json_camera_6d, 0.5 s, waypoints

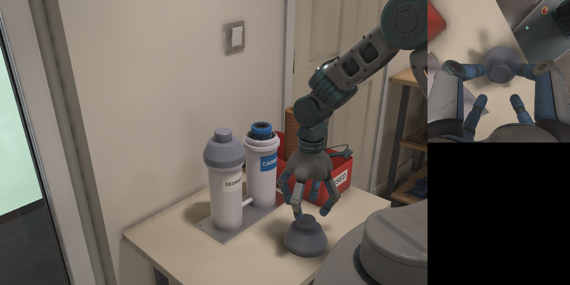R 236 157 1014, 4 90 44, -57 38 -73, 69, tips 0 -43 158, 45 0 158, 0 45 158, -46 0 158. Camera 716, -5 -90 -43
{"arm": {"position": [0.236, 0.157, 1.014], "rotation": [0.821, 0.224, -0.525, -0.570, 0.385, -0.726], "gripper": 0.069, "thumb": [0.000, -0.043, 0.158], "index": [0.045, 0.000, 0.158], "middle": [0.000, 0.045, 0.158], "ring": [-0.046, 0.000, 0.158]}}

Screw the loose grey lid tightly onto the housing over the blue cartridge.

{"arm": {"position": [0.238, 0.162, 1.012], "rotation": [0.825, 0.206, -0.526, -0.563, 0.380, -0.734], "gripper": 0.063, "thumb": [0.000, -0.041, 0.158], "index": [0.042, 0.000, 0.158], "middle": [0.000, 0.041, 0.158], "ring": [-0.041, 0.000, 0.158]}}
